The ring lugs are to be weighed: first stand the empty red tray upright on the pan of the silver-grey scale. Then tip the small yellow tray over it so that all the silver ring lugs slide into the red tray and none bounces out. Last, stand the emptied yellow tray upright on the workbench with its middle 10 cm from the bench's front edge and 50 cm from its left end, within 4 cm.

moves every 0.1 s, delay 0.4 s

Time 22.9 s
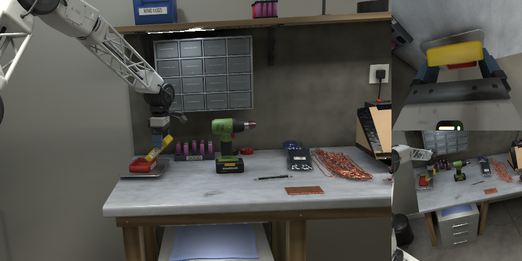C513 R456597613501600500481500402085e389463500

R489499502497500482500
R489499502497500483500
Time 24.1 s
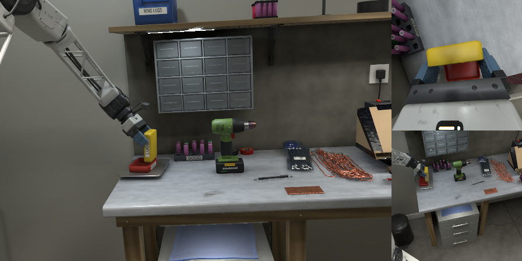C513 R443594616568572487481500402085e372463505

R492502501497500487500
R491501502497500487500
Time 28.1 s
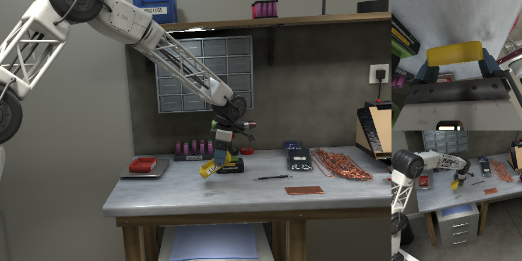C513 R516605571472596500492497400085e425472492

R537516484501499519500
R529522487501499517500
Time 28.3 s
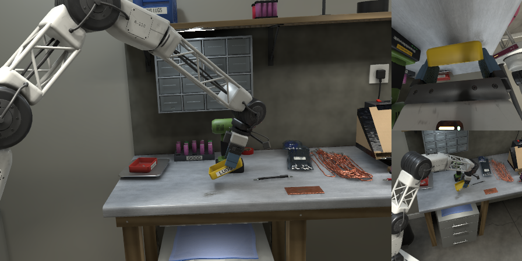C513 R523606567461592500494498400085e430475492

R521526489501499514500
R511524493501499509500
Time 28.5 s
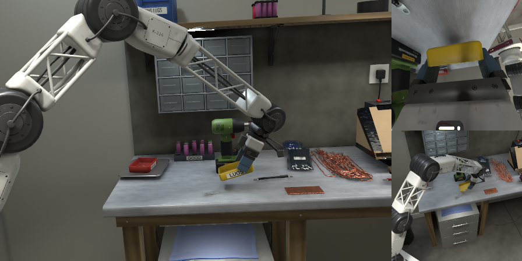C513 R534609561446584501495498400085e446486493

R505519497
R501512500
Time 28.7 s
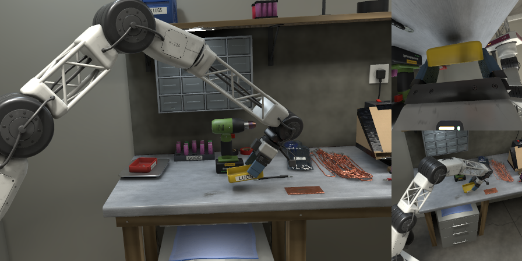C513 R539612559438578502496499400085e451489493

R500508500500500500510
hold
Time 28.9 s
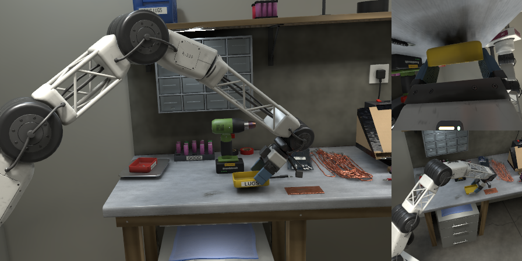C513 R543618557431572502497500400085e459497494

hold
hold
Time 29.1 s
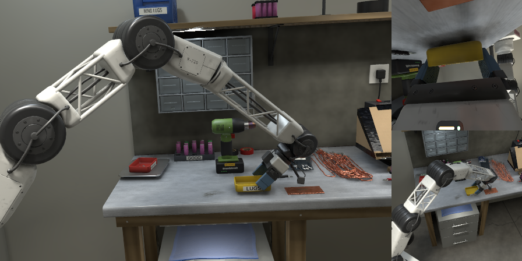C513 R543621556430571502497500400085e462500494

hold
hold
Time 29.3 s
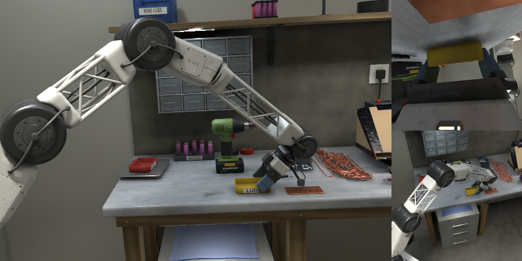C513 R543622556429571502497500400085e463501495

hold
hold
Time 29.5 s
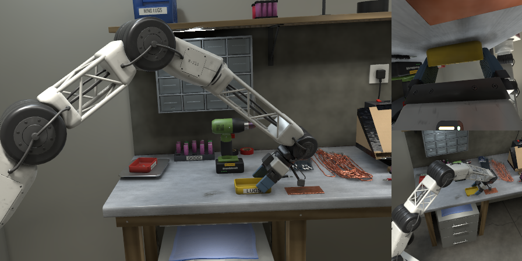C513 R543622556429571502497500400094e463501495

R503496500
R506490500
R512480500
R517471500
R519463500
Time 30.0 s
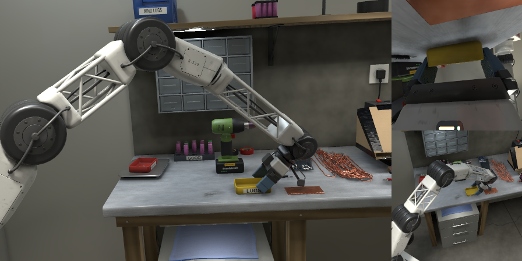C513 R543622556429571502497500400094e463501495

R518459500
R514459500
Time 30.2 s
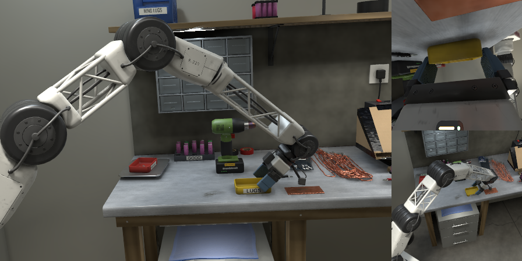C513 R544621556430571502497500400094e463501494

R510463500
R506472500
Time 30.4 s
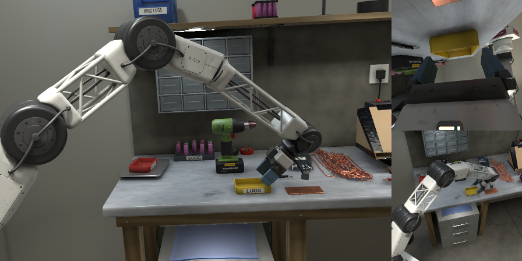C513 R548615556429571502497500400094e463500494

R503482500
R501492500
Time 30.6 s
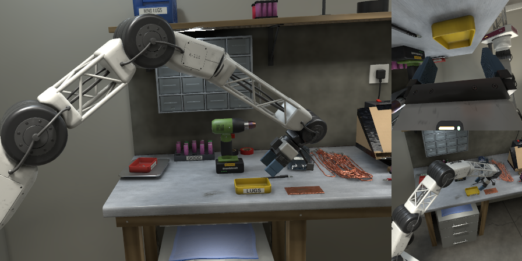C513 R552604556430571502497500400094e462498492

hold
hold
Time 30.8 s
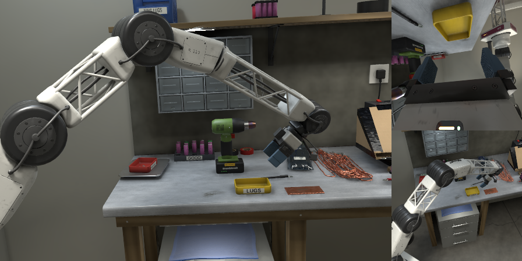C513 R554599556430571502497500400094e462497492

hold
hold
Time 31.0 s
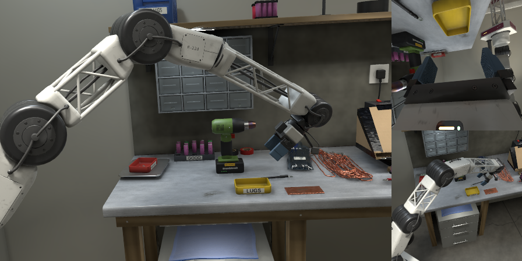C513 R554594556430571502497500400094e461496491

hold
hold
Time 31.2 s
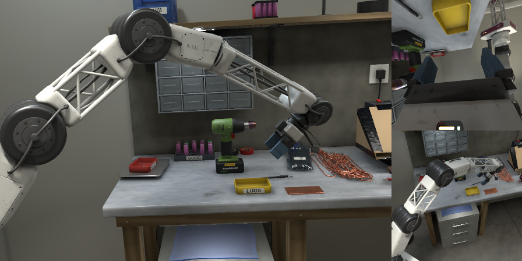C513 R555594556430571502497500400094e461496491

hold
hold
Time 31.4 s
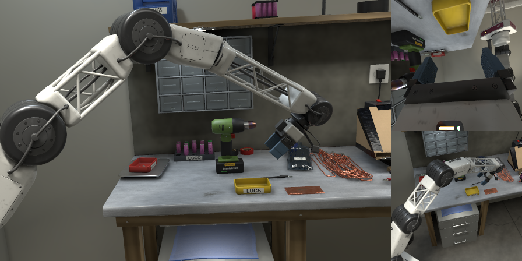C513 R555594556429571502497500400094e461496491

hold
hold
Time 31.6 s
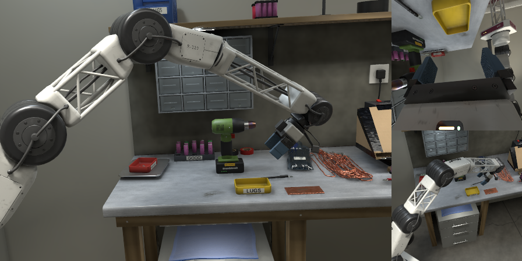C513 R555594556429571502497500400094e461496491

hold
hold
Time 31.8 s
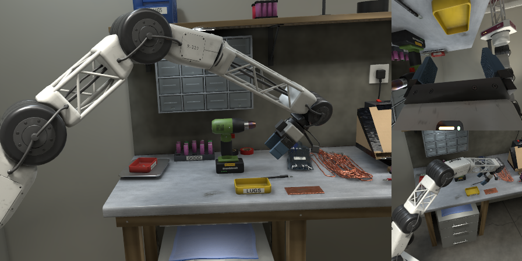C513 R555594556429571502497500400094e461496491

done
